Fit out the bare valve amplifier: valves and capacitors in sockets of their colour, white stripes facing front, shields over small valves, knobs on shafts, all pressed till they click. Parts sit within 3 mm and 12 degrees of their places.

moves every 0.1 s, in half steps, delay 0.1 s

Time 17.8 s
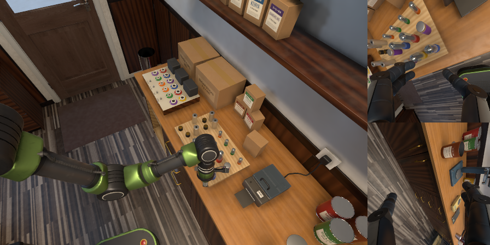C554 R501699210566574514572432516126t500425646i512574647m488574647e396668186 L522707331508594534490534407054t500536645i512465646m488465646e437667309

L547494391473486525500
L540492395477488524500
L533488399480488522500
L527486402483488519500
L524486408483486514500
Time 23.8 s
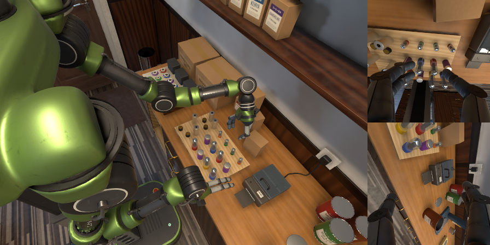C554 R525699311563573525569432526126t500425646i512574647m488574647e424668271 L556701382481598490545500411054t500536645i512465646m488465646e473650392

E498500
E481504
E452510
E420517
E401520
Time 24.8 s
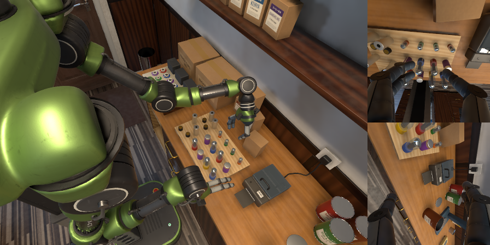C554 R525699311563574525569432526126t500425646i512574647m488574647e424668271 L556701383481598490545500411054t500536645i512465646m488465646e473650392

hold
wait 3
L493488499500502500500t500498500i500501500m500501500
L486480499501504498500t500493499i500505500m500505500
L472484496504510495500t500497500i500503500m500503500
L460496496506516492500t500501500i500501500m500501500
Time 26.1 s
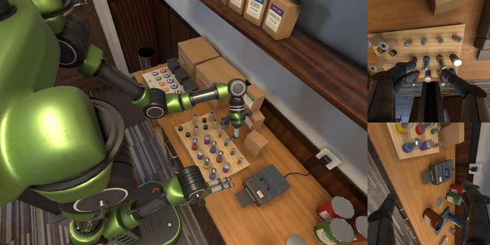C554 R525698311563573525569432526126t500425646i512574647m488574647e424668271 L544702381489599501524503403050t500534645i512467646m488467646e459661389

L445532495507534485500
L455538495506526489500
L467542497503518492500
L478540498
L490534500
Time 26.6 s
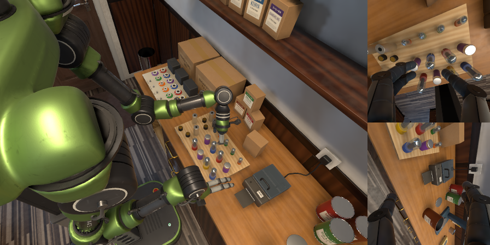C554 R525698311563573525569432526126t500425646i512574647m488574647e424668271 L534711380500600506503506400050t500534645i512467646m488467646e449667387

L494522501
hold
hold
hold
L498510496500506500500t500496500i500504500m500504500
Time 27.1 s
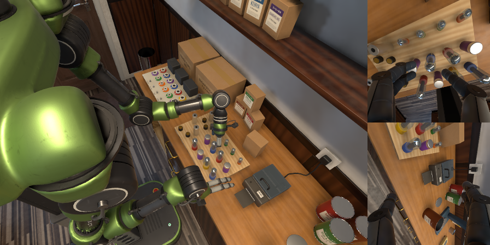C554 R525699311563573525569432526126t500425646i512574647m488574647e424668271 L534714381500600506503506400050t500534645i512467646m488467646e448667387

L498522493500510500500i500505500m500505500
L499536494500512500500t500496500
L498544496t500496500i500505500m500505500
L498546499t500496500i500505500m500505500
L498540499501502498500t500496500i500505500m500505500
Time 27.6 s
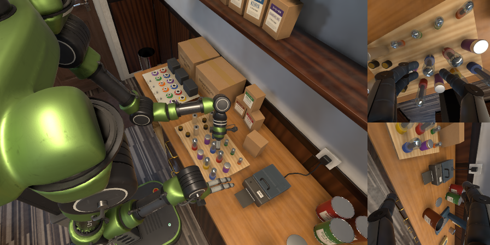C554 R525699311563574525569432526126t500425646i512574647m488574647e424668271 L534722380500600506497506400037t500528645i512474646m488474646e448667387

L497526500t500496500i500505500m500505500
Lt500496500i500505500m500505500
Lt500496500i500505500m500505500
Lt500496500i500505500m500505500
Lt500496500i500505500m500505500
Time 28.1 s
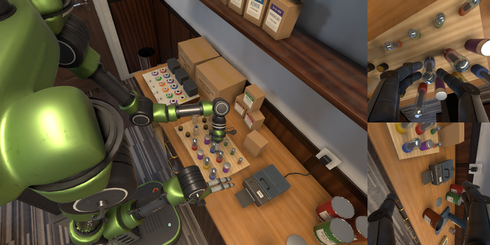C554 R525698311563573525569432526126t500425646i512574647m488574647e424668271 L534725380500600507497507400024t500523645i512482646m488480647e448667387

L498496499t500501500i500505500m500499500
L498484499i500505500
L497468500498502496500i500505500
L494452501500508487500i500505500
L490440503500514477500i500505500m500501500
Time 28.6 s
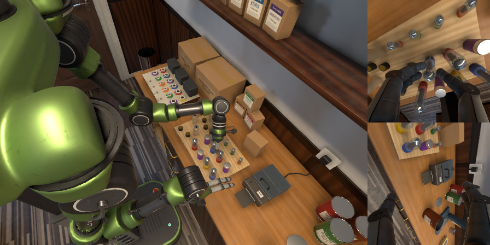C554 R525699311563574525569432526126t500425646i512574647m488574647e424668271 L534721380503600506495506400023t500524645i512488647m488479647e447668387

L485432506502520471500i500505500
L479426511503524467500i500505500
L471434518506526467500i500502500
L463444524509528466500t500488496i500508496m500510497
L454462530510528467500t500497500i500503500m500504500
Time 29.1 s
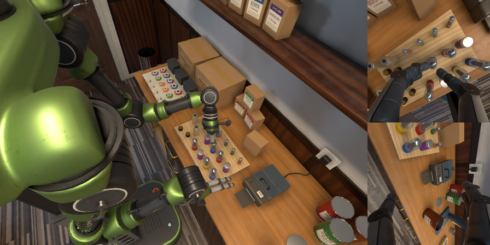C554 R525698311563573525569432526126t500425646i512574647m488574647e424668271 L530706382528596506480512403016t500521645i512495646m488482646e435672386

L446476536513530467500t500497501i500501501m500504500
L445488541516530470500t500500502m500502501
L447494542521530471500t500497501m500504501
L450498544525530474500t500496500m500504500
L454500545529530477500t500495500m500505500
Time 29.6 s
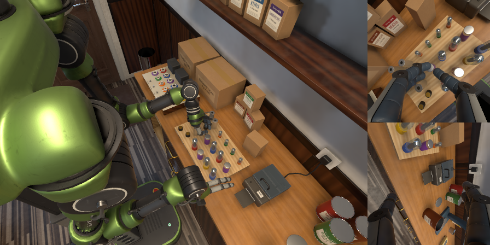C554 R525698311563573525569432526126t500425646i512574647m488574647e424668271 L520703391551586509464531412007t500516645i512496647m488488647e417675385

L458500546531530481500t500495500m500506500
L462500549532530482500t500495500m500505500
L464500548534530486500t500495500m500505500
L466500547536528490500t500495500
L468498546538528494500t500495500
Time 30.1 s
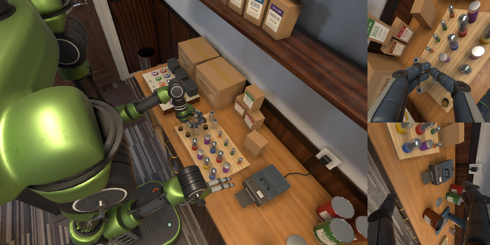C554 R525698311563573525569432526126t500425646i512574647m488574647e424668271 L511703403565575516450557435000t500508646i512496647m488495647e405676382

L470498548538528497500t500490495i500509496m500509496
L471498546540528501500t500480488i500517491m500517491
L474498546539528503500t500480488i500517491m500517491
L474498546539528505500t500485491i500513493m500513493
L474498546538526510500t500492495i500507496m500507496
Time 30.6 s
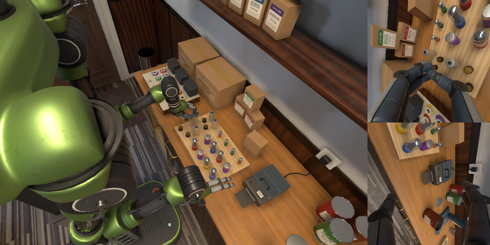C554 R525698311563573525569432526126t500425646i512574647m488574647e424668271 L506703412568570521439570463000t500503643i512499645m488499645e400675381

L469498555538524513500t500498499i500502499m500502499
L465496570537520514500t500503501i500498500m500498500
L455496589538516517500
L448496604539514521500i500499500m500499500
L444496609537514527500
